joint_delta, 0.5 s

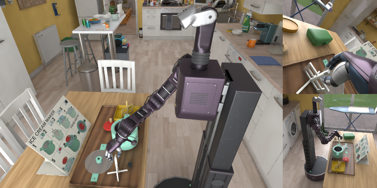R joints 28 13 -65 98 12 -67 34, 415 95 141, -1 0 -100, 82 58 0, 26, tips 12 20 105, 20 58 105, 5 59 105, -9 34 55, -18 32 50. Torso joints 810. Base. Camera 164 676 956, 14 -82 -56, -99 -16 -2

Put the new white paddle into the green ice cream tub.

R490498497475490528499499t500500499i500500500m500500500r500500500l500501499
